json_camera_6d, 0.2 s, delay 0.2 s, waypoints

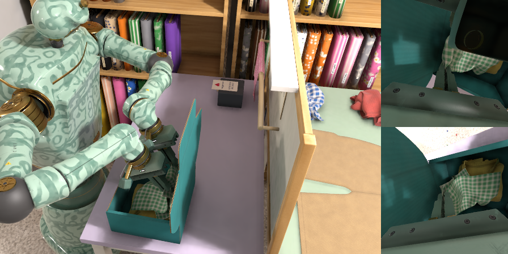R -76 174 984, 47 68 56, -87 24 44, 4. L -55 109 1058, 44 77 46, -87 24 43, 4. Base. Camera 944, 0 -75 -66
{"right": {"position": [-0.076, 0.174, 0.984], "rotation": [-0.164, 0.691, -0.704, -0.866, 0.240, 0.438], "gripper": 0.004}, "left": {"position": [-0.055, 0.109, 1.058], "rotation": [-0.223, 0.590, -0.776, -0.870, 0.240, 0.432], "gripper": 0.004}, "base": [0.000, 0.000, 0.000]}

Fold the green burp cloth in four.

{"right": {"position": [-0.079, 0.164, 0.976], "rotation": [-0.164, 0.695, -0.700, -0.870, 0.232, 0.434], "gripper": 0.005}, "left": {"position": [-0.058, 0.099, 1.049], "rotation": [-0.223, 0.593, -0.774, -0.871, 0.235, 0.431], "gripper": 0.001}, "base": [-0.001, -0.001, 0.000]}
